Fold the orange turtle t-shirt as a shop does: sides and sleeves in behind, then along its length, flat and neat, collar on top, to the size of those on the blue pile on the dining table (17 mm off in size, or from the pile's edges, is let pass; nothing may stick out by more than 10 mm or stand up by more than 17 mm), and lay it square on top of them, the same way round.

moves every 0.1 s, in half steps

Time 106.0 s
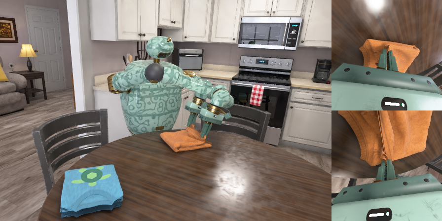C517 R537611537469594486415466461003e489537518 L551610503469594486414466461004e591582574

R517524508494500511500 L515524507494500511500
R514522508495500509500 L514522508495500509500
R511520506495500506500 L512520507497498508500
R509516505496500505500 L509516505497500508500
R505508504498500503500 L503508502
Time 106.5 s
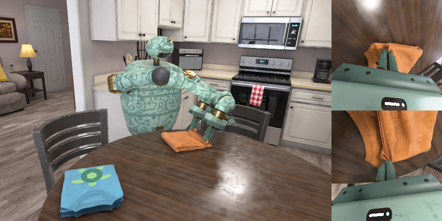C517 R540616538462591482417458462003e497541526 L555615504462591483417458463004e593589580

L502502501
R499500502
hold
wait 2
R502500501 L500500503
R503500502501500498500 L503500502502500497500
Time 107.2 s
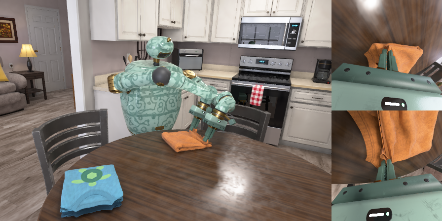C517 R541617538462591482417458462003e498542526 L555616504462591483417458463004e593590580

R506500505504500495500 L506502505502500494500
R506500505504500495500 L506500505502500494500
R506502505502500494500 L506500505
L508500503502500497500
R502500504
